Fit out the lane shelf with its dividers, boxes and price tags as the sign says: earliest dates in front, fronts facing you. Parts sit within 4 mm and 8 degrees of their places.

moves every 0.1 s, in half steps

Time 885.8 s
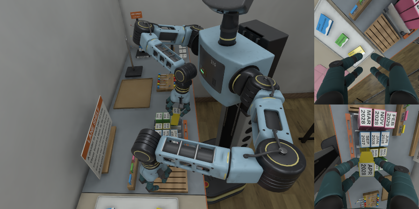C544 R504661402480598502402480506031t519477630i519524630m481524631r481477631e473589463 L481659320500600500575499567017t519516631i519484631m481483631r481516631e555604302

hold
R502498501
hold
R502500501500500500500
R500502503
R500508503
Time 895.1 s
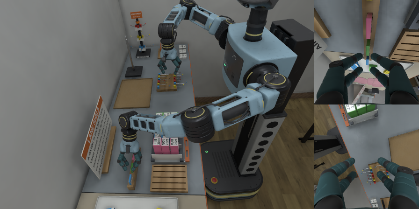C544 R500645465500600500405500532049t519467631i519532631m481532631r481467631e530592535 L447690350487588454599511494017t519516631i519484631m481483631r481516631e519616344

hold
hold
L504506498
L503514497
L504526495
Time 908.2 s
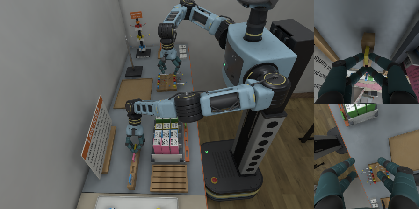C544 R500645465501600500405501532049t519467631i519532631m481532631r481467631e530592535 L448697377487588454599512495006t519511631i519489631m481494631r481507631e514617364

Lt500477487i500534478m500531477r500469477
Lt500476486i500535475m500533475r500467475
hold
Li500535475
L504496498
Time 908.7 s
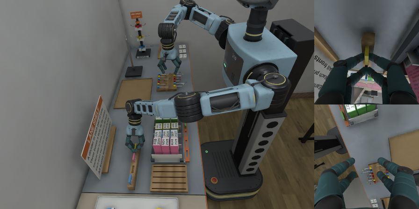C544 R500645465500600500405500532049t519467631i519532631m481532631r481467631e530592535 L448697377487588454599512495001t519509630i519492630m481496630r481505630e514617364

L504490498
L506482500
L517464504500500503500
L535446509
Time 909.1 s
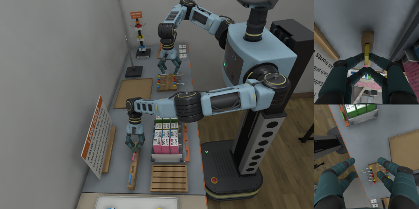C544 R500645465501600500405501532049t519467631i519532631m481532631r481467631e530592535 L450693378486588454599513495001t519509630i519492630m481496630r481505630e514615363

L562428516499500504500
L588416523496500505500
L609414530495500506500
L620420535493498508500
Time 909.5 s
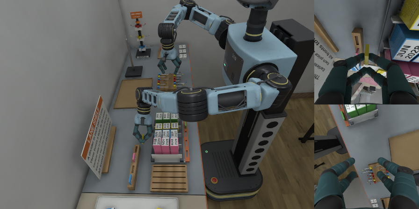C544 R500645465501600500405501532049t519467631i519532631m481532631r481467631e530592535 L462681381483586452599516494001t519509630i519492630m481496630r481505630e516604354

L632436537493498508500
L638454539493498508500
L645474540493498508500e507464501
L648488542493498508500
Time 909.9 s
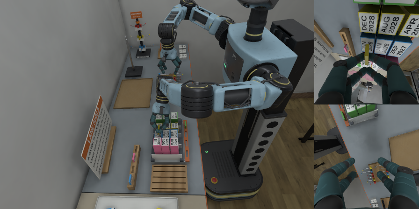C544 R500645465501600500405501532049t519467631i519532631m481532631r481467631e530592535 L484674388479584450598521494001t519509630i519492630m481496630r481505630e518596350

L649500541493498508500
L648512542493498508500
L641532539493498508500
L628552536495500506500
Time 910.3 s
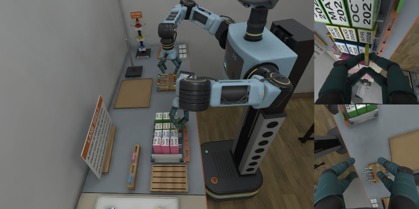C544 R500645465501600500405501532049t519467631i519532631m481532631r481467631e530592535 L506676394475581447596526493001t519509630i519492630m481496630r481505630e517594356

L602572529496500505500
L570584523497500503500
L538584514
L512576508
